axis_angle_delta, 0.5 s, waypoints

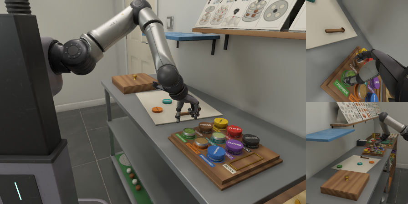R 35 -548 84, 0 0 -100, 50 -87 0, 63, tips 13 2 104, 20 77 105, 5 77 106, -8 34 55. Base. Camera -619 -427 416, 92 1 -38, 1 -100 0

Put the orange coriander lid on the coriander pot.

position: 20.3 9.6 -2.8; rotation: 0.01 0.00 1.00 38.0; gripper: 6.3; thumb: 0.0 0.0 0.0; index: 0.0 0.0 0.0; middle: 0.0 0.0 0.0; ring: 0.0 0.0 0.0
base: 0.0 0.0 0.0
